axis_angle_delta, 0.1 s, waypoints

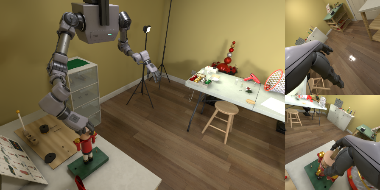R 571 -435 271, -12 21 -97, 82 57 2, 63, tips 16 6 124, 24 84 126, 5 83 125, -12 41 59, -27 39 53. L 306 344 240, 10 12 -99, -99 6 -9, 96, tips 15 12 123, 26 -105 124, 5 -106 125, -16 -106 122, -40 -102 103. Base. Camera 1222 -704 898, -60 62 -51, 68 73 7

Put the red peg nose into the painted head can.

right position: -0.1 0.1 0.1; gripper: 6.8; thumb: 0.0 -0.1 0.0; index: 0.0 0.3 0.0; middle: 0.0 0.4 0.0; ring: 0.0 -0.1 0.4; little: 0.1 -0.1 0.4
left position: 0.0 0.0 0.0
base: 0.0 0.0 0.0
